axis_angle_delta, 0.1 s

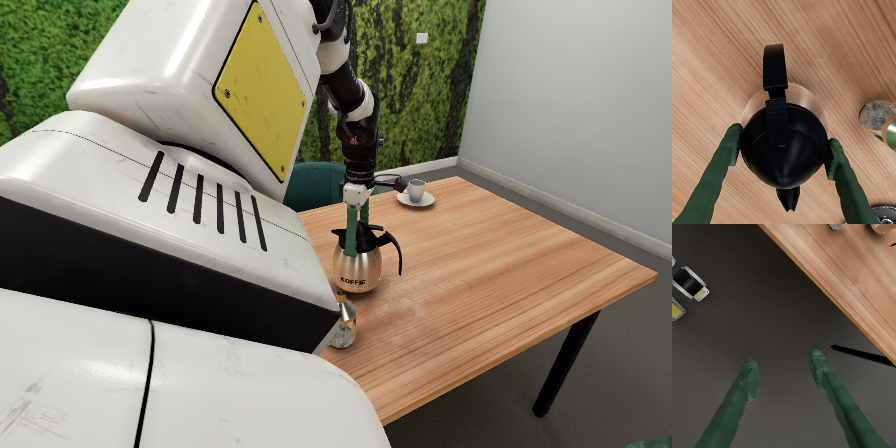R 441 123 1047, 9 36 -93, 50 79 35, 60. L 434 774 889, 0 0 -100, -61 -79 0, 96. Camera 173 87 1362, 25 83 -51, 96 -29 0

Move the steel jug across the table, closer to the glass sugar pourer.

right position: 0.2 3.4 -2.5; rotation: 0.70 0.17 -0.69 12.9
left position: 2.2 -3.4 0.9; rotation: -0.02 0.01 -1.00 12.9; gripper: 8.7
